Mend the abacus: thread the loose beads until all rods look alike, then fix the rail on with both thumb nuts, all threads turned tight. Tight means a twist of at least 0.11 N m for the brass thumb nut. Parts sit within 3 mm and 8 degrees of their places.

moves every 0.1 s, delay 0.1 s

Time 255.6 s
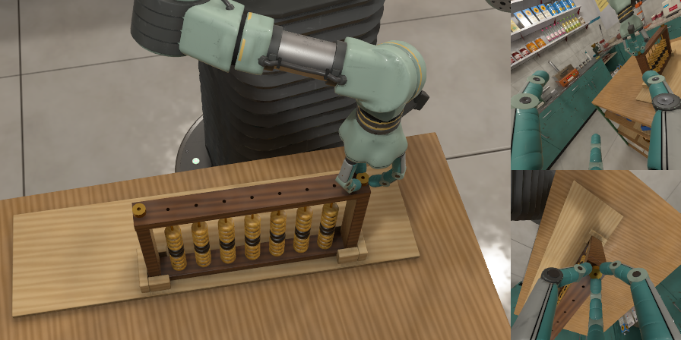C558 R547744392500600500518500402015t500485646i513507646m486508646e480676411 L633723440451507413413504549142t500582647i571459647m429459647e635774525

R499498501500535500500
R499498501500546500500m509494495
R499498501500553499500
R499498501500556499500
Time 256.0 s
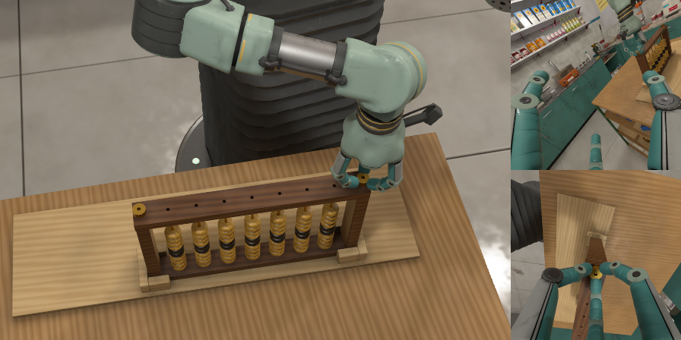C558 R547744392500600500477500403014t500485646i513507645m486508646e480677411 L633723440451507413413504549142t500582647i571459647m429459647e635774525

R499498502500557499500t500507497i491496496m510493495
R499498502500556500500t500508496i490495494m511492493
R499498502500549500500t500509495i488494493m513491492e502507498
R499498501500542500500t500510495m514491492
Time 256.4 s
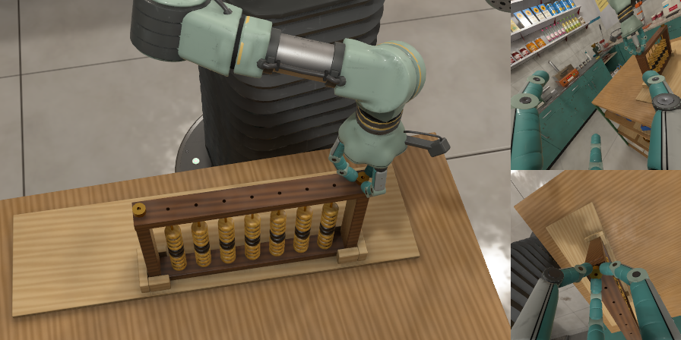C558 R547744392500600500423500436014t500486646i513507645m486508646e479678411 L633723440451507413413504549142t500582647i571459647m429459647e635774525

R499498501500541500500t500509496
R499498501500542500500
R499498501500539500500i488494493m513490492
R499498501500532500500
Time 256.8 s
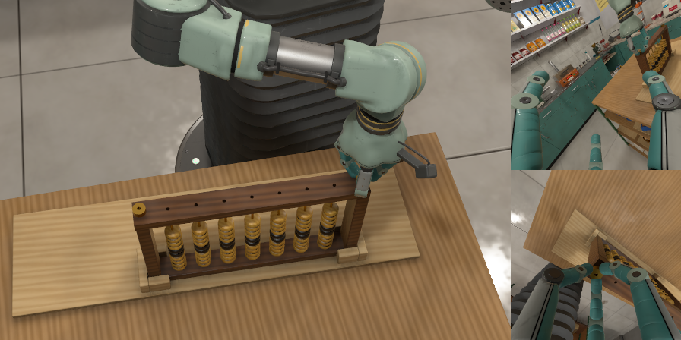C558 R547744392500600500402500479014t500486645i513507645m487509646e479679410 L633723440451507413413504549142t500582647i571459647m429459647e635774525

R499498501500521500500
hold
hold
hold
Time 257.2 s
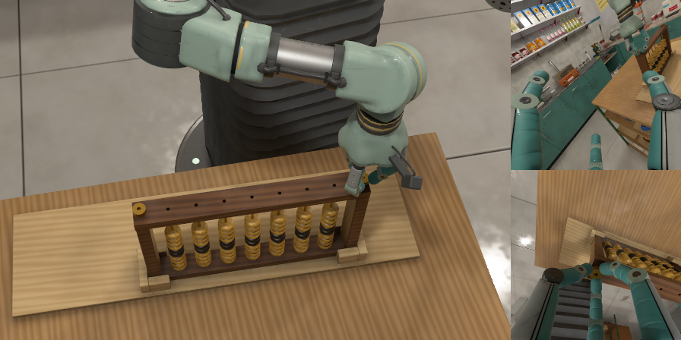C558 R547744392500600500400500503014t500486646i513507645m487508646e479680410 L633723440451507413413504549142t500582647i571459647m429459647e635774525

hold
Ri487495493
hold
R499498502499502500500t500511494i484494491m516488489
R499498502499506500500i484493491
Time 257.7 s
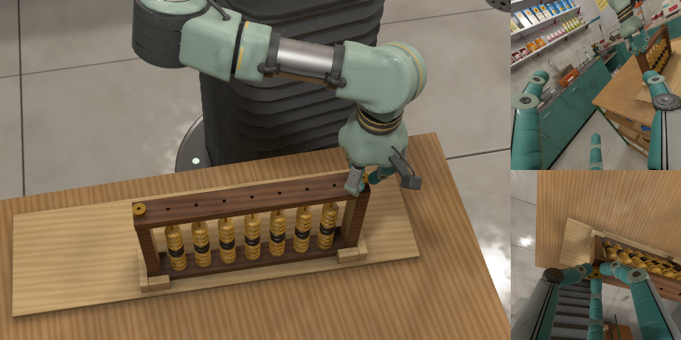C558 R547744392500600500400500503014t500486646i513508645m486508646e479680410 L633723440451507413413504549142t500582647i571459647m429459647e635774525

R499498502500510499500m517488489
R499498501500512499500t500512494i483492490m517487489
R499498501500514499500i482492489m518487488
R499498501500517500500
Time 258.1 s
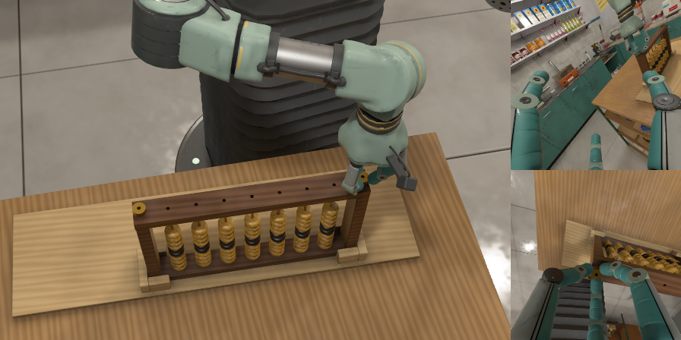C558 R547744392500600500401500513013t500487645i513508645m487508646e479680410 L633723440451507413413504549142t500582647i571459647m429459647e635774525

R499498501500518500500
R499498501500518500500
R499498501500515500500
R499498501500513500500
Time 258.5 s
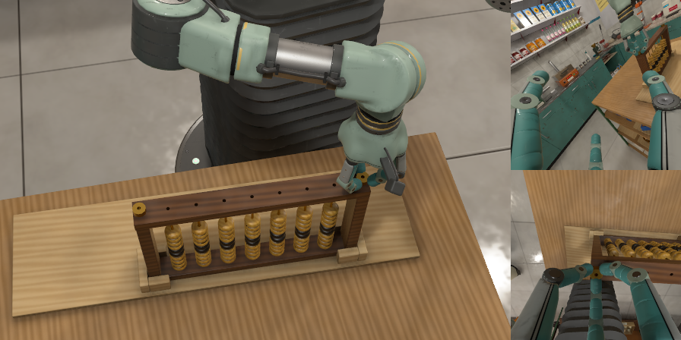C558 R547744392500600500405500532013t500487645i513508645m487508646e479681410 L633723440451507413413504549142t500582647i571459647m429459647e635774525

R499498501500509500500
hold
hold
hold
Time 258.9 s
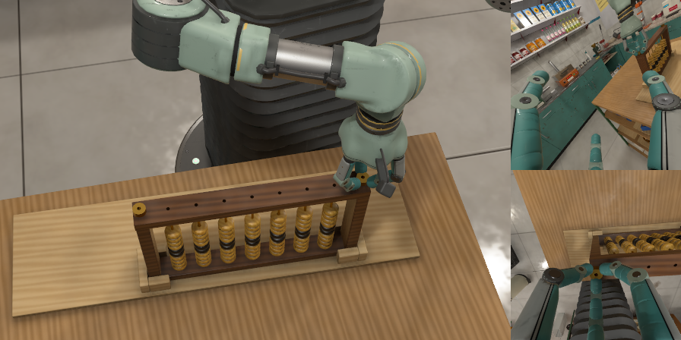C558 R547744392500600500410500543013t500487645i513508645m487508646e479681410 L633723440451507413413504549142t500582647i571459647m429459647e635774525

hold
R499498502500504500500
R499498502500509500500
R499498502500512500500
R499498501500514500500
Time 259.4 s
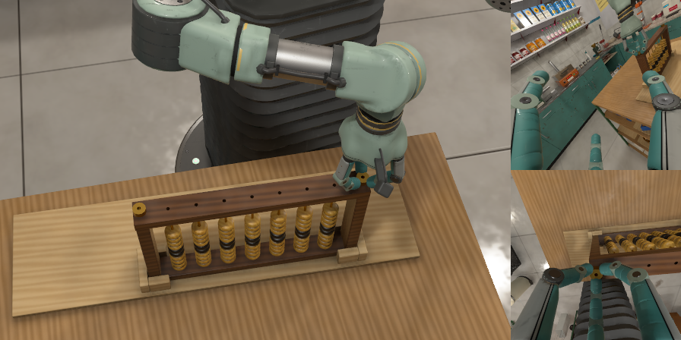C558 R547744392500600500412500547013t500487645i513508645m487508646e479681410 L633723440451507413413504549142t500582647i571459647m429459647e635774525

R499498501500516500500
R499498501500518499500
R500497501500518499500
R499497501500517500500i481494489m517486488
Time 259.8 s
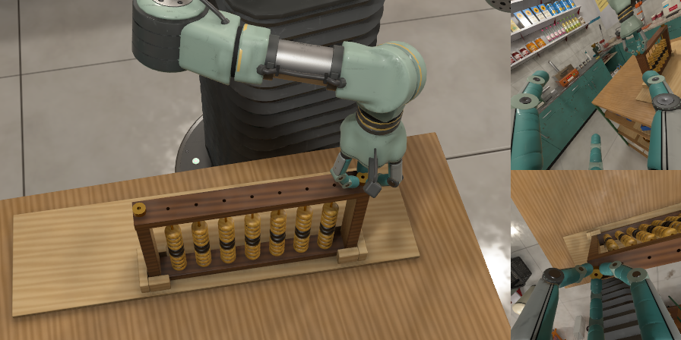C558 R547744392500600500421500562013t500486645i513507645m487509646e479681410 L633723440451507413413504549142t500582647i571459647m429459647e635774525

R500498501500514500500
R500498502500511500500
hold
hold
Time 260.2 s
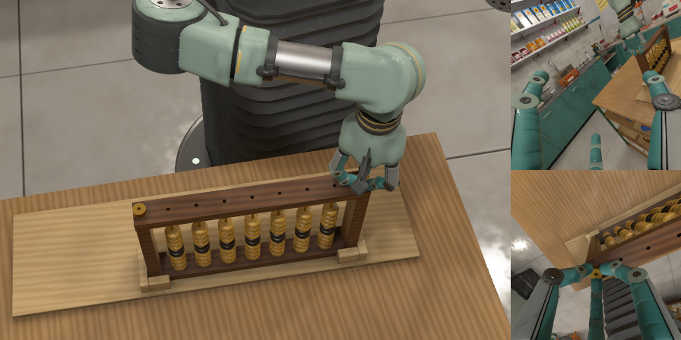C558 R547744392500600500434500575013t500486646i513508645m488509646e479682410 L633723440451507413413504549142t500582647i571459647m429459647e635774525

Rt500512494m515485489
R499498501i484491490m514486489
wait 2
R499498501500503500500i485490491m513486490
R499498501500505500500
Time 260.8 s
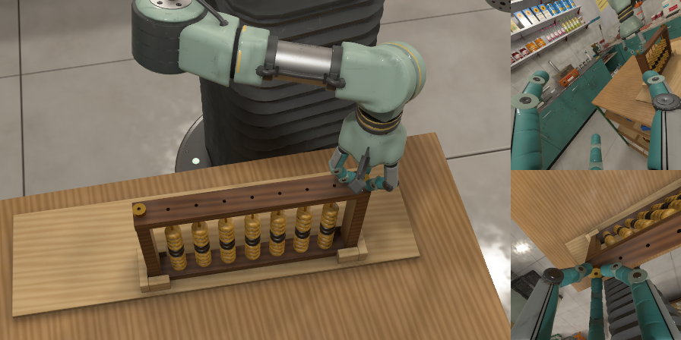C558 R547744392500600500435500576013t500486646i511510645m489508645e479682410 L633723440451507413413504549142t500582647i571459647m429459647e635774525

R499498501500507500500
R499498501500508500500
R499498501500512500500
R499498501500516500500i485490491m512485491
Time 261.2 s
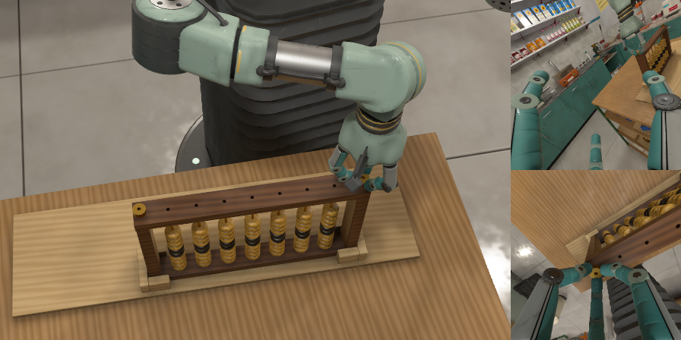C558 R547744392500600500440500580013t500485646i512509645m489508645e479682410 L633723440451507413413504549142t500582647i571459647m429459647e635774525

R499498501500518500500
R499498501500517500500
R499498501500514500500
R499498500500511500500i485491491m510486491
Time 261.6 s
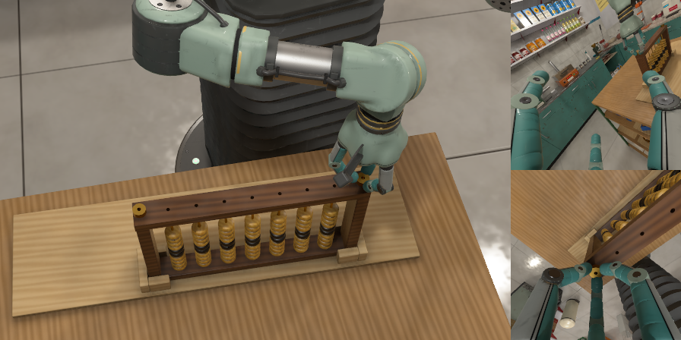C558 R547744392500600500456500590013t500485646i513508645m489508645e479683409 L633723440451507413413504549142t500582647i571459647m429459647e635774525

hold
Rt500512494i486492492m509485492
hold
hold
